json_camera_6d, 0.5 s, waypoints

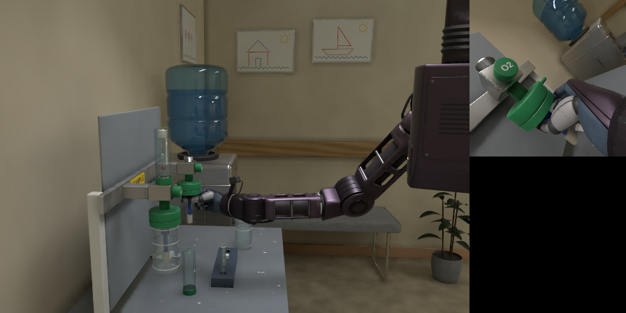R -138 116 1122, -99 6 -13, -13 -16 98, 16, tips 12 19 105, 13 58 106, 5 36 62, -8 34 55, -18 33 50. Base. Camera 519, 0 -99 -16
{"arm": {"position": [-0.138, 0.116, 1.122], "rotation": [-0.034, -0.985, -0.167, -0.133, -0.162, 0.978], "gripper": 0.016, "thumb": [0.012, 0.019, 0.105], "index": [0.013, 0.058, 0.106], "middle": [0.005, 0.036, 0.062], "ring": [-0.008, 0.034, 0.055], "little": [-0.018, 0.033, 0.050]}, "base": [0.000, 0.000, 0.000]}

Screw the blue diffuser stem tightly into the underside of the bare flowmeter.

{"arm": {"position": [-0.111, 0.114, 1.125], "rotation": [-0.036, -0.985, -0.168, -0.132, -0.162, 0.978], "gripper": 0.013, "thumb": [0.013, 0.022, 0.104], "index": [0.013, 0.058, 0.105], "middle": [0.006, 0.037, 0.062], "ring": [-0.008, 0.034, 0.055], "little": [-0.018, 0.033, 0.049]}, "base": [0.000, 0.000, 0.000]}
